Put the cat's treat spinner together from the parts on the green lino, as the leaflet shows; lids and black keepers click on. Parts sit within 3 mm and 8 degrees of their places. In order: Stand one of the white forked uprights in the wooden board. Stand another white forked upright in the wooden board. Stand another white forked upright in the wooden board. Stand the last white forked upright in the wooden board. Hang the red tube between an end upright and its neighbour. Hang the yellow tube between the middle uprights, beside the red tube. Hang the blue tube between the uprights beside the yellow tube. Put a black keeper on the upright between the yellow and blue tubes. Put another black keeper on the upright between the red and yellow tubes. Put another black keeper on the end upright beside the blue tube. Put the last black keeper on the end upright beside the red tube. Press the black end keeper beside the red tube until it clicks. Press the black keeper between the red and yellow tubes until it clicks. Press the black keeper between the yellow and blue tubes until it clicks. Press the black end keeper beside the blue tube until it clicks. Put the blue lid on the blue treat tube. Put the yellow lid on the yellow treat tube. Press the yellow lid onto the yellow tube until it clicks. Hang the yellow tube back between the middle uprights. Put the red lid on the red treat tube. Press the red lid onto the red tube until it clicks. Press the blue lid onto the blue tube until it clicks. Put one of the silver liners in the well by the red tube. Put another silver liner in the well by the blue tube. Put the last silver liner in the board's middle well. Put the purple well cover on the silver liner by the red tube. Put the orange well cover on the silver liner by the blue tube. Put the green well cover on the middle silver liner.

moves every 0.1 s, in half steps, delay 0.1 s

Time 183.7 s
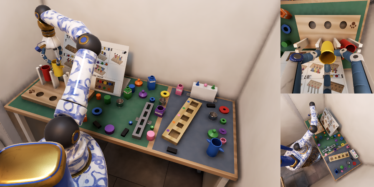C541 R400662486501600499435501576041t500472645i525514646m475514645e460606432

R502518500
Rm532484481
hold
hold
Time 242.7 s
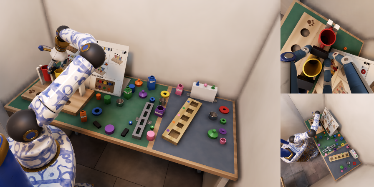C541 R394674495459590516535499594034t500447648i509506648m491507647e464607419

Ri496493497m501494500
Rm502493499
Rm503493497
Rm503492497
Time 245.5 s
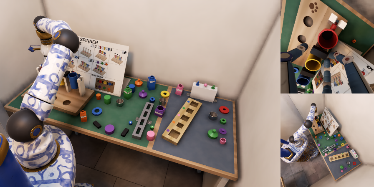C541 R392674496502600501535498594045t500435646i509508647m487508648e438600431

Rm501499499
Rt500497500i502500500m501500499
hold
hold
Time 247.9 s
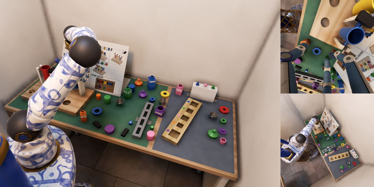C541 R439670459500600501541499591046t500435647i512507646m488507647e468584386

R604530431498504498500e532516419
R604532431498504500500e527518422
R602532431498504500500e521520425
R602532433498506498500e518522430
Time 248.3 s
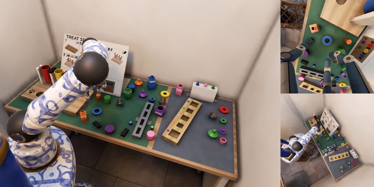C541 R463677442499600501544500590046t500435647i512507646m488507647e476589364

R602530433
R604532431500504498500
R602532433500504498500
R598538436
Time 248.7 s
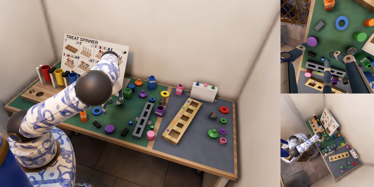C541 R482683430500600500546500589046t500435647i512507646m488507647e478593353

R587546442498502500500
R562556461e520538476
R531558480500502498500e521534492
R510540496
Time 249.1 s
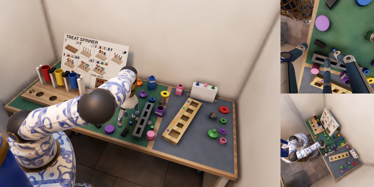C541 R499692418499600500548501588046t500435647i512507646m488507647e481601344

R502516500
hold
hold
hold
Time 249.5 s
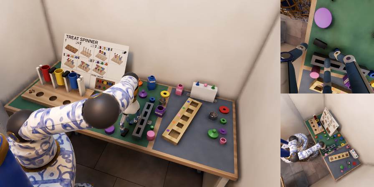C541 R500698417500600500548500588046t500435647i512507646m488507647e483603344

hold
hold
Ri497498500m503498500
Ri495497500m505497500
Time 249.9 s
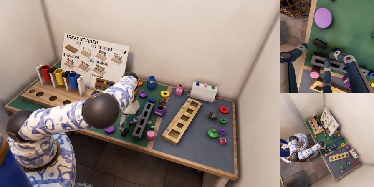C541 R500698417500600500548500588046t500435647i512507646m488507647e483603344

hold
hold
hold
hold
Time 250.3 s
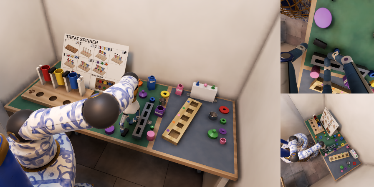C541 R500697417500600500548500588039t500435647i508505647m493504647e483603344

hold
hold
hold
R494518501t500497500
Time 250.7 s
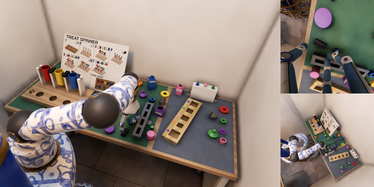C541 R500697417500600500548500588039t500435647i507504647m493504647e483603344

R490536502500498500500
R492546501t500498500
R496546499500498500500
R498538500
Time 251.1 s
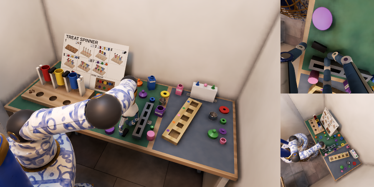C541 R499704417500600500548500588041t500432647i507504647m493504647e485605346

R498526500
R500514500
R500504500
hold
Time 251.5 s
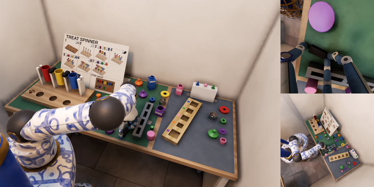C541 R499710417500600500547500588041t500432647i507504647m493504647e487608347

hold
hold
hold
Rt500510501
